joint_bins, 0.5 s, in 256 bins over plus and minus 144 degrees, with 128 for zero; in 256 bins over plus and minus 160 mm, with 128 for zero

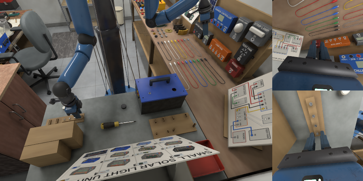R joints 48 -5 88 0 -83 -113, 289 -452 44, 0 0 -100, -91 42 0, 22. L joints 35 -1 131 0 -108 0, 395 434 316, 31 21 -93, -57 82 0, 16. Torso joints 845. Base. Camera 811 -401 726, -53 37 -76, 58 81 -1

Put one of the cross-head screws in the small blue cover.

128 128 126 128 130 128 59 128 128 128 128 128 128 42 128 128 128 128
